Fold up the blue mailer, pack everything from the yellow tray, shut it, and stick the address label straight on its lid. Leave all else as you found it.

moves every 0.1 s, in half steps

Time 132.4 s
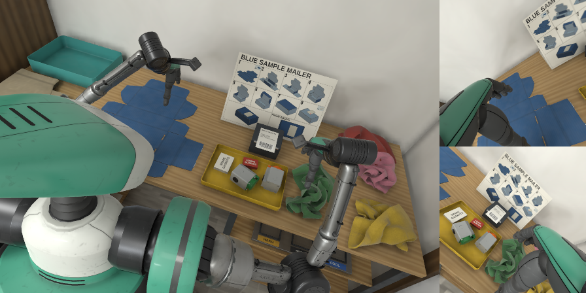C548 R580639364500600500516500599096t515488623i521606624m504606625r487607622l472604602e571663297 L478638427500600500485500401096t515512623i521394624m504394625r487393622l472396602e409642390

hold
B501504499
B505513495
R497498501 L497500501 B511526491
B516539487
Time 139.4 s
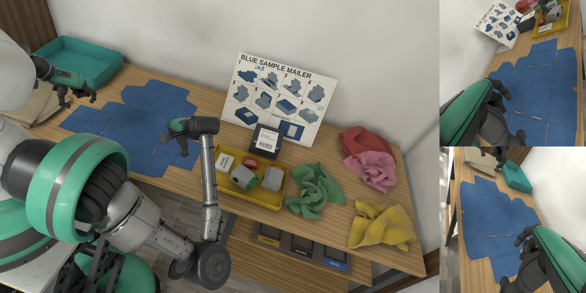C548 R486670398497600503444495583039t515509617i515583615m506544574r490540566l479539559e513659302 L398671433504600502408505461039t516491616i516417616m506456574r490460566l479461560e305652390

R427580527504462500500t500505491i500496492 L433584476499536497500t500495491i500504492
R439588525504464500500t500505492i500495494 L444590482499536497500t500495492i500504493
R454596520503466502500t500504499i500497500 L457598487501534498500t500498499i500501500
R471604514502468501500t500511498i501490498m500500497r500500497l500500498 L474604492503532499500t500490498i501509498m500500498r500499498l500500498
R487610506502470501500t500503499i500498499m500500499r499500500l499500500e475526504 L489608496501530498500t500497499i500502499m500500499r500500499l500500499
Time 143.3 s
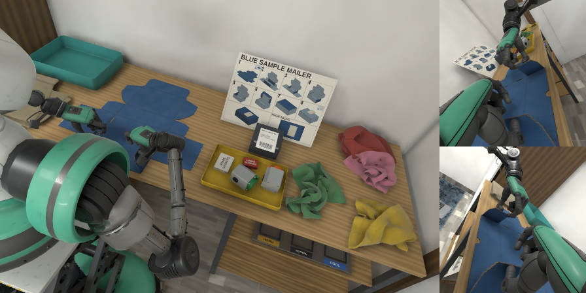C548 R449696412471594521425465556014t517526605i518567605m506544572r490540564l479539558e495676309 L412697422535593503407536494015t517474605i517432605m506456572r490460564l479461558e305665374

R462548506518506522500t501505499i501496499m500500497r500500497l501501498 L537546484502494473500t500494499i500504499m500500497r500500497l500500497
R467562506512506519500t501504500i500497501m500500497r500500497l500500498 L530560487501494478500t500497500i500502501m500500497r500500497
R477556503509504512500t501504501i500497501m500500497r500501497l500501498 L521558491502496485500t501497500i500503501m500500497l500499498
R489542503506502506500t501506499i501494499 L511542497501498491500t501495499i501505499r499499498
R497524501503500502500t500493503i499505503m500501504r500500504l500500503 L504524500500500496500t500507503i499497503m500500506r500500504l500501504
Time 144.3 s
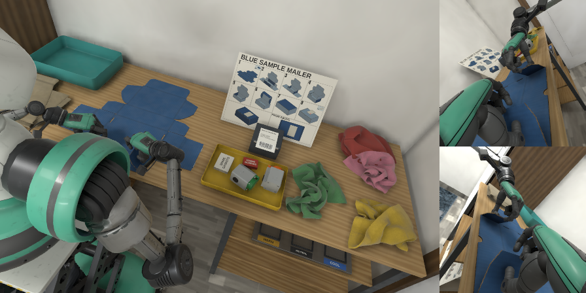C548 R450700411469592524427461556020t517521608i517568608m506544573r490541565l478540559e494676306 L411700423539592503408539493021t517480608i517432608m506456574r490460566l478461559e304665371

R567430504482496476500i499506500 L442428541498504531500i499494500
R571448529482496476500t500501499i500505500l501499501 L455446562497504529500t499498498i499495500
R570476559484496479500i499504500 L474474589498504524500t499500499
R566496582488496484500t499499500i499503500 L490496605498504520500i500498500
R561508590491496488500i500502500 L499508610499504518500t500502500i500498500
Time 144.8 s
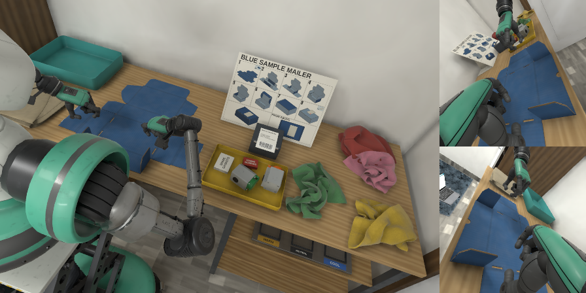C548 R468690420487599510420483558026t516518607i516576608m507543574r490541566l479539560e505669324 L400690440517599501402517495026t516481607i516425608m506456574r490460566l478461559e307658386

R558512591491496488500t500498500 L500510608500504516500i500498500
R555520589493496489500i500501500 L502516605500502512500
R551528592495498493500t500499500 L505526604502502508500
R547538591499500495500 L509538602501500505500
R543546589 L511544601
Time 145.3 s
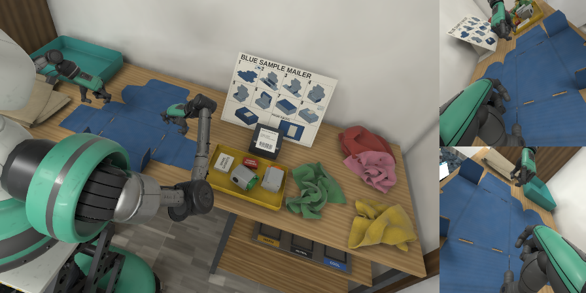C548 R482695443494600503418493557029t516517607i516577608m507543574r490541566l479539560e502663348 L401696467507600500400507498028t516483607i516423608m506456574r490460566l478461559e326657402

R543550587 L511548598
R538548582503500499500 L510546591
R524532555 L507532560
R508514523
hold
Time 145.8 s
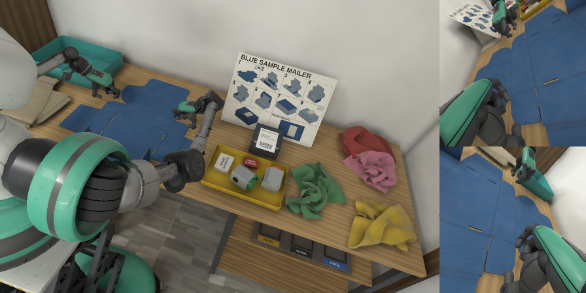C548 R490704459494600503418493556029t516517607i516577608m507543574r490541566l479539560e495654365 L403705484507600499400507497028t516483607i516423608m506456574r490460566l478461559e344651411

L499498497
L500500500502500501500
hold
hold
hold
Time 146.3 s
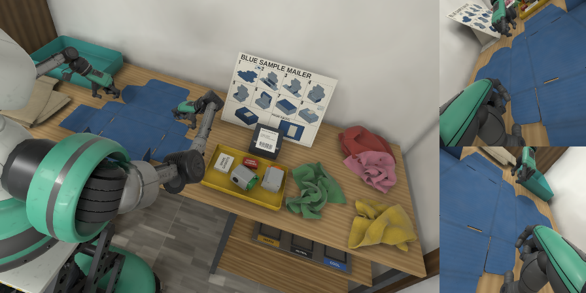C548 R490704458494600504418493557029t516517607i516577608m507543574r490541566l479539560e495655365 L403705484507600500400507497028t516483607i516423608m506456574r490460566l478461559e343651411

hold
hold
R498500499
hold
hold
hold
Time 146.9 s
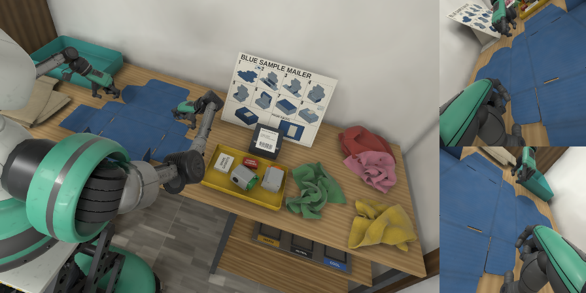C548 R490704458494600504418493557029t516517607i516577608m507543574r490541566l479539560e495655365 L402705484507600500400507497028t516483607i516423608m506456574r490460566l478461559e343651411

R497530501 L504532500
R494558503 L509562501500502500500
R494558503 L509560501
R495532504500500500500 L506530501
R490518501 L508510498
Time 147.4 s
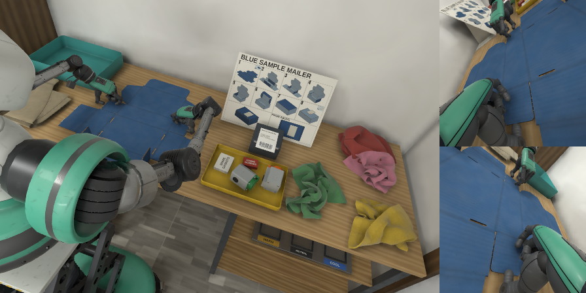C548 R489712459495600504418493557028t517517606i516577608m507543574r490541566l479539560e493655367 L404714484507600500400507498029t516483607i516423608m506456574r490460566l478461559e349651411

R482516503 L516508496
R478516506 L521508496
R478514506 L524506495
R485506503 L519500495
R492496502 L516490496
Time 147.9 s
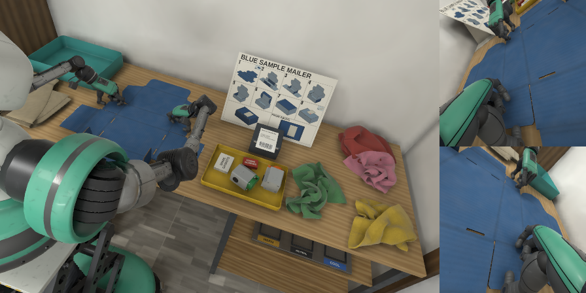C548 R485712460495600504418494557029t515517607i516577608m507543574r490541566l479539560e491656367 L407713483506600500400506498030t515485607i516423608m506456574r490460566l478461559e350652411

R497484501 L511476497t502497499
R496470500 L508464498
R490458501 L507458495
R482452503 L516454493499500497500t500501500
R470450508502500504500 L528452488500500496500t499501500
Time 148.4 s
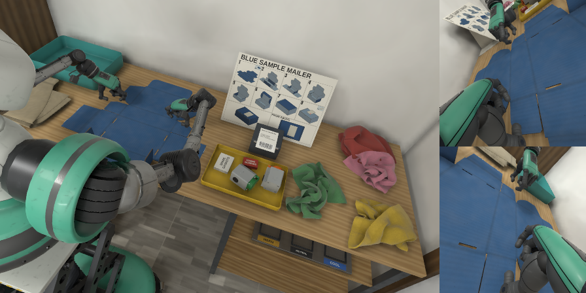C548 R482703461494600504418493557029t516517607i516577608m507543574r490541566l479539560e492656366 L410704482507600500400507498028t517483606i516423608m506456574r490460566l478461559e347652411

R462452510505502507500 L540452486501500491500
R451458513509502517500 L551458483499498481500
R443466516516504525500t500504500i500497500 L557468482499496469500t500497500i500503500e498518487
R440484516521506528500t500503499i500497499 L556486479501496466500i500503499
R445500512521506528500t501508498i501492498m500500498r500500498l500500498 L551500479502496464500t501492499i501508498m500500497r500499498l501499498
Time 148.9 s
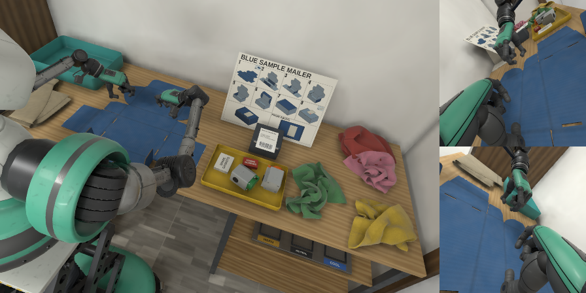C548 R468695465478596517423472557024t516520606i516574607m507543574r490541566l479539560e490660364 L424696478528596502404528496024t516480606i516426607m506456574r490460566l479461559e347655408

R451516509519504527500t501503500i501496500m500500501r500499500l500501500 L547516478501496466500t501497500i501504500m499500500r499500500l501500500
R459530507518506524500t501505501i500496501m500500501l500500501 L540530482502494469500t501495500i500504501m500500501l500500501
R464548507516506521500t501506501i500496501r500500501l500500501 L536548486502494473500t501494500i500504501r500500501l500500501
R467562504513506517500t500504500i500495500 L530562487501496478500
R476556505509504512500t500501500 L521556491502498485500t500499500i500504500
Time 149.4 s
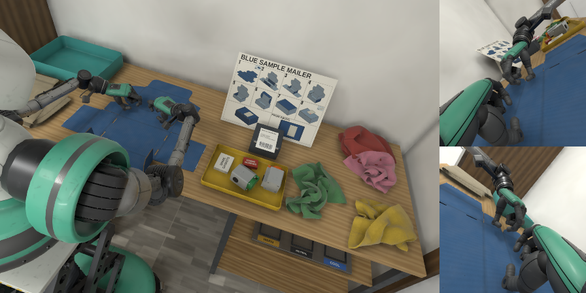C548 R458706467462587530432451555012t517528607i517566608m507543574r490540566l479539560e482668361 L434707474549587504413550493012t517472606i517433608m506456574r490460566l479461560e352664401

R489542503505502507500t500501500i500498500 L509542496501498491500t500499500i500502500
R497520501503500502500t500499499i500498499 L503522499t499502500
R502512497t500501499i501496499m500500499r500500499l500500499 L496512500499500502500t500499499i501504498m500500499
R524484495492498491500i500498499 L476482509499502513500t500501500i500502499
R550450489483496481500t501497501i500503500 L452448519498504524500t501503501i500498500
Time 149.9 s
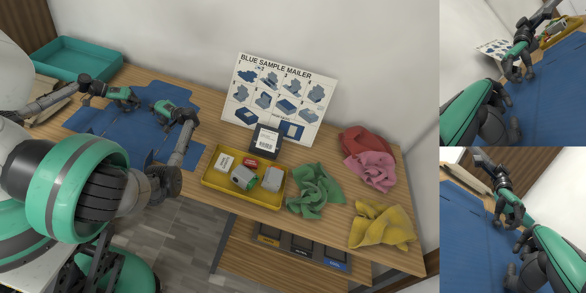C548 R460706467464589529431454555009t517529605i518563607m507543573r490540565l479539559e481668361 L432707475546588504412547493010t517471605i518437607m506456573r490460566l479461559e353665401

R567418488482496476500t500493501i499508501m500500501r500500501l500500501 L437416526498504531500t500507501i499492501m500500501
R567414479482494476500t500497501i499504501 L431414520497504533500t500503501i499496501
R569428468483490474500t500494500i499507500 L424428512498510531500t500506501i499493501
R573450457483484474500t500497500i500503500 L416450502499516530500t500503500i500497500
R573480441485476478500t499494500i499506500 L407480489501524526500t499506500i499494500
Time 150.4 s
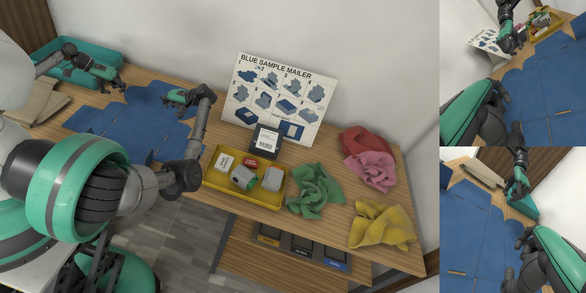C548 R477690460481597514420476555021t517522606i517572607m507543574r490540566l478539560e494659361 L414691478524597501403524499021t517478607i517428608m506456574r490460566l479461559e341655408

R570502427488472481500t499497500i499502500 L402502478501528522500t500502500i500498500e450480503
R566518418490470485500t499496500i499504500 L400520470501528519500t499504500i499496500
R562526416492474486500 L400526466500526516500
R559538416494482490500 L405540464500520512500
R556552419494488494500 L410552464500512507500t500501500
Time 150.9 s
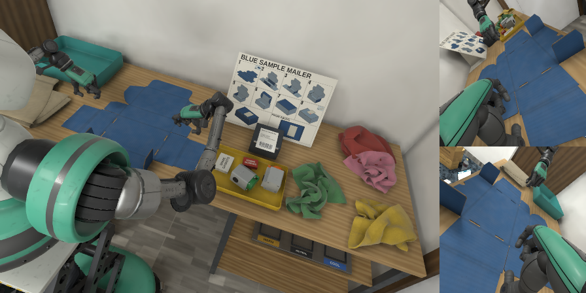C548 R495696438493600504408492537028t516517606i516577607m507543574r490540566l478539560e504659352 L387697470508600499403508521028t516483607i516423608m506456574r490460566l479461559e328653406

R552562421 L414562465
R545560429 L422560467499502502500
R529540454 L450540478
R511516481 L480516491
R501502498
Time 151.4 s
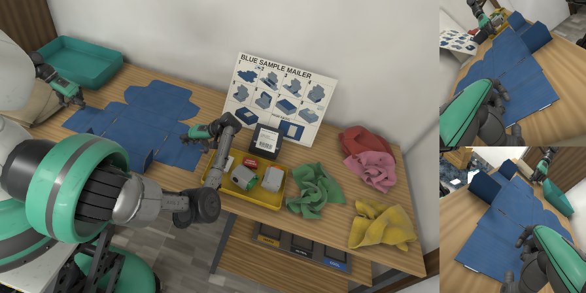C548 R503706426493600502407493536028t516517607i516577607m507543574r490540566l478539560e508662340 L374706465507600499403507523029t516483607i516423608m506456574r490460566l479461559e318656398

hold
hold
L501498498
R500492500 L501492498
R500458500 L500456500
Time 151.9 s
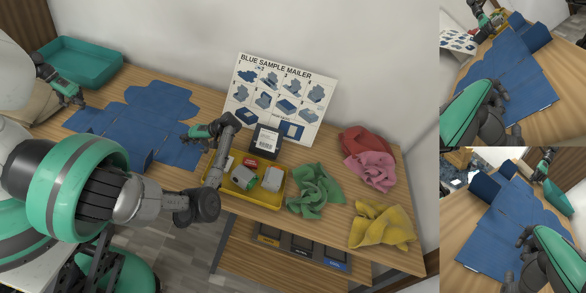C548 R503705426493600502407493536028t516517607i516577607m507543574r490540566l478539560e508662340 L374706465507600499403507523029t516483607i516423608m506456574r490460566l479461559e318656398

R500420500 L499416502
R499400506501502498500e522472506 L502392504
R496404516501504498500 L513396505500498500500
R490426538500508500500 L543424522498492499500
R483450562499514502500 L573458542498484499500
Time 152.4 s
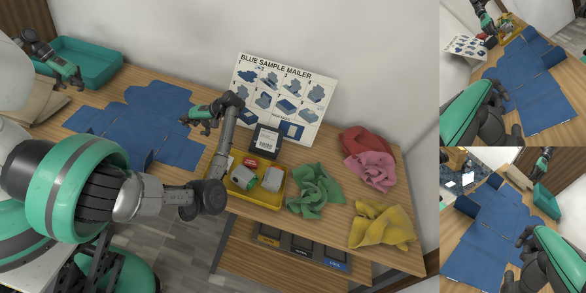C548 R501683431494600503408493540028t516517607i516577607m507543574r490540566l478539560e511656344 L380683468507600499402507519029t516483607i516423608m506456574r490460566l479461559e318650402

R476476583499518502500 L592486553497480501500
R472492593500520500500 L595496555500480500500
R472510590503520499500 L594506554500480500500
R475526580503520499500 L589518551502480501500
R480554562503516499500 L568550539502486501500
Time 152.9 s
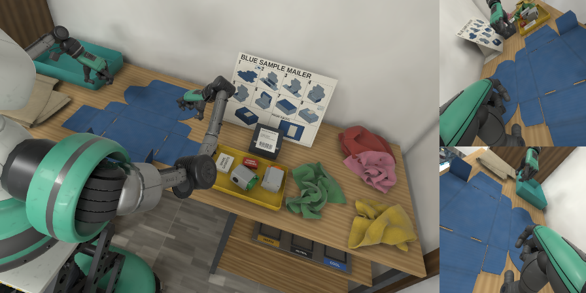C548 R495685453494600503416493554028t516517607i516577607m507543574r490540566l478539560e503652360 L402685481507600499400507502029t516483607i516423608m506456574r490460566l479461559e337648412

R486576545503512499500 L543582525503490499500
R492596523 L521604512
R496596507 L507604504
R498566499 L500570500
R501526498
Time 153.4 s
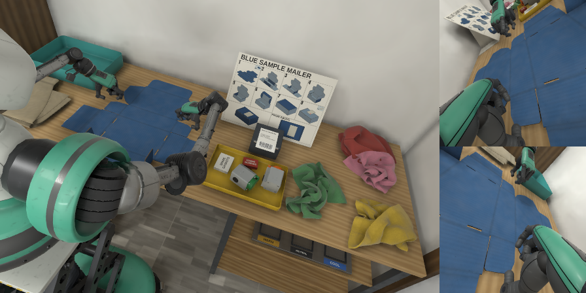C548 R494704457494600504418493557028t516517607i516577607m507543574r490540566l478539560e497655364 L406705484507600499400507499029t516483607i516423608m506456574r490460566l479461559e347651411

L498502499
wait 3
R500500500
R500500500
hold
hold
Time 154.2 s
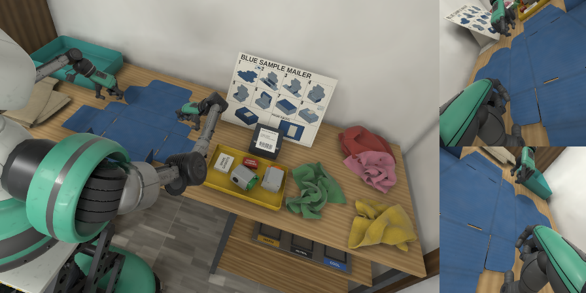C548 R494704457495600505419493558028t516517607i516577607m507543574r490540566l478539560e497655364 L406705484507600500400507499029t516483607i516423608m506456574r490460566l479461559e347651411

R503530499 L497530501
R505558499497500501500 L496558502
R503560499 L497558501
R498532503 L504532500
R491512504 L509514496
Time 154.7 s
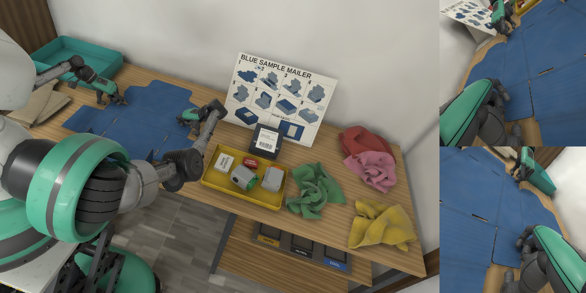C548 R495712457494600504419493558028t516517606i516577607m507543574r490540566l478539560e494654366 L406714484507600500400507499029t516483607i516423608m506456574r490460566l479461559e350652411

R482512503500500500500 L517514494
R480512507 L522514494
R482512508t501499500 L522512494
R483510506 L518512492t501500500
R480510507 L517512494t502499500
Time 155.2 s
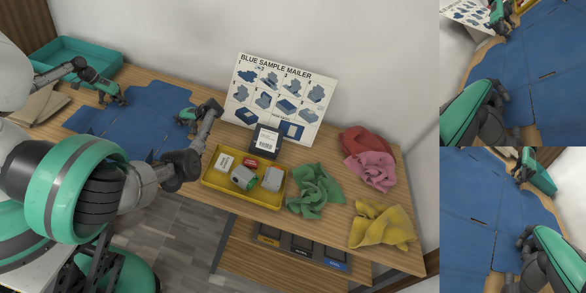C548 R492712458496600504419494558031t515515607i516577607m507543574r490540566l478539560e493655366 L408713483506600501400506499031t514486607i516423608m506456574r490460566l479461559e352652411

R473506507t502502500 L506508497
R466502511 L497502501t504497499e490498501
R467496509t504505499 L495498501t504496499
R474492508 L502490501
R481480505t505507497 L510480494t503495498
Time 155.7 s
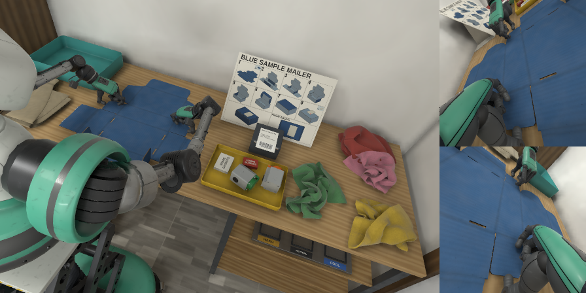C548 R489712459496600503418495558033t514512609i516577607m507543574r490540566l478539560e493656366 L406713484506600500400506499032t515487608i516423608m506456574r490460566l479461559e349651411

R482468503t504508496 L516468493t503494497
R476456505t504509495 L524458491t503493496
R468452507t503509495 L532452488t503492496
R455452514503500506500t504509495 L546450485499500495500t503491495
R443458516506502510500 L558456480498500487500
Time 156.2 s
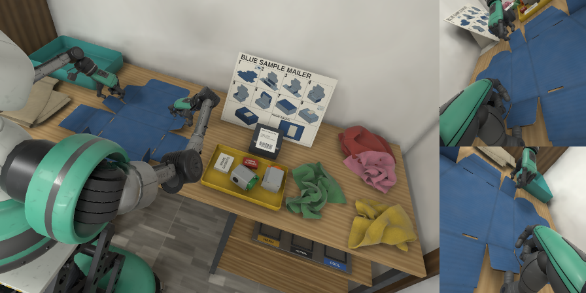C548 R485700460495600505418493557028t516518606i516577607m507543574r490540566l478539560e494655366 L409702483507600501400507499029t516484607i516423608m506456574r490460566l479461559e347650412

R434470518511504518500t502505497 L567470476499498478500t503494497
R434484520516504525500t501500500i501497500 L568486477498496471500t501499500i500503500
R439498518518506529500t500499502i501496500r500500499l500500499 L563500478499494465500t500502502i501503499
R441508515520506530500t499503501i501492498m500500497r500500498l501500498 L557512477499494462500t499496501i501509498m500500497r500500498l500500498
R450518511521506528500t500511499i502487496r500500497l501500497 L549522479499494465500t500488498i502514495r500500497l500500497
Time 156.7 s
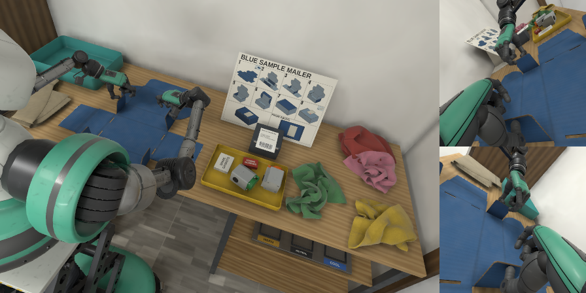C548 R469696465476595518424470558020t517523605i517572607m507543574r490540565l479539559e489662363 L426697478531595501405531496021t517478605i517427607m506456574r490460565l479461559e348657407

R457526507520506525500t501513497i502487495m500500497r500500497 L540528482502494469500t501486497i502513496m500500497r500500497l501500497
R463548504518506522500t501506499i501495499m500500497r500500497l500500497 L535546483502494473500t501494499i501504499m500500497r500500497l501499497
R465562505513504517500t501504500i500498501m500500497r500500497 L531562486501494478500t501497500i500502501m500500497r500500497
R476558505509504512500t501503500i500498501m500500497l500501498 L522558490502496485500t501497500i500502501m500500497r500499498l500499498
R489542503505502507500t501505499i501495499m500500497r499501498 L510544494501498491500t501495499i501505499m500500497r500499498
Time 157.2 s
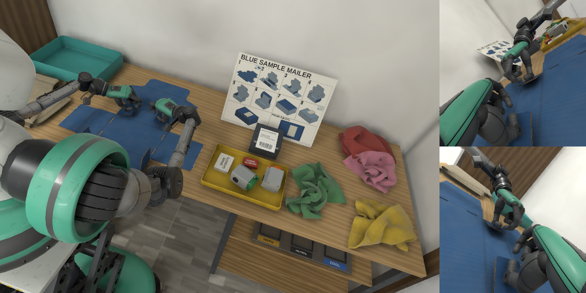C548 R459707467461587531433450555002t518535603i519561604m507544568r491540561l479539555e481668360 L435708474550587504414550493002t518465603i518439604m507456568r490459560l479460555e353665401

R497524501t499492503i499504503m500500506r500500502l500500502 L503522499500500496500t499507503i499496503m500499504r500500504l500500503
R502508497t499488505i499507504m500500506 L498512499500502500500t499512506i499493504m500498504
R525482493492498491500t499483505i498509503m500500506r500500502 L477484508499502513500t499516506i498491503m500500506l500500503
R554454487484496479500i499503500r500500502l500500502 L450454520498504527500t500515505i500497501r500500502l500500502e449478521
R568422486480496475500t499484502i499505500e562466501 L436424528498504531500t499517501i499495500r500500502e442460533
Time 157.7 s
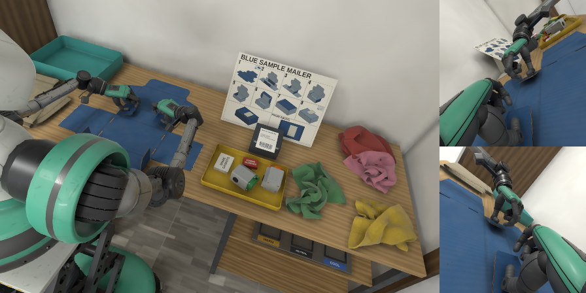C548 R464704466466590528430456556017t517523607i517567608m507543574r490540563l479539557e484667360 L430705476544590503410544494016t517476608i517433608m507456574r490459565l479460558e350663402

R566414480480494475500t500495500r500500502l500500502e561456507 L432414523498506531500t500506499i500497500l500501501
R569428468482490476500t499499499i499506500r500500502 L424428512498510531500t499502498i499494500
R572450454483484477500i499505500 L416450502499516530500i499495500l500501501
R571478440485478478500i500504500 L406478490501522526500
R570502427489472480500t500499500i500503500 L399502479501528522500t500501500i500497500
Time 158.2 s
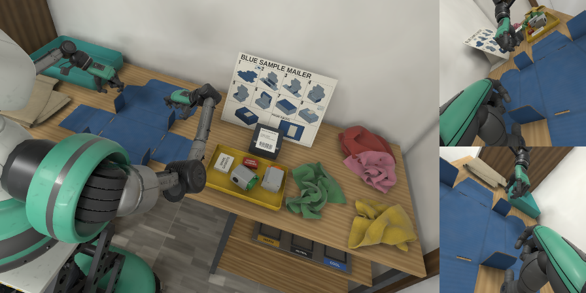C548 R483689456484598511418480553025t516519607i516575608m507543575r490540566l478539559e498658359 L410690478520598500402520504026t516482606i516426608m507456574r490460566l478461560e339653409

R566520418491470483500t500498500i500502500 L398518469501528519500
R562528416492474486500i500502500 L402528467500526516500t500502500i500498499
R558540418492482491500 L404540466500520512500
R556550419494488494500 L409550466500512507500
R550560420 L414560465
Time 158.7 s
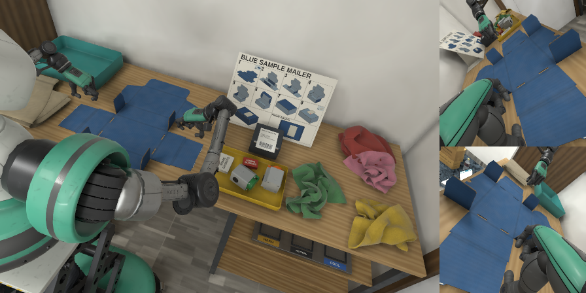C548 R498697435493600503408493538028t516517607i516577608m507543575r490540566l478539559e506659348 L385698470507600499403508522029t516483607i516423607m507456574r490460566l478461560e325654404

R543560428 L424560468499502502500
R527540453 L450540478
R513516482 L480516491
hold
hold
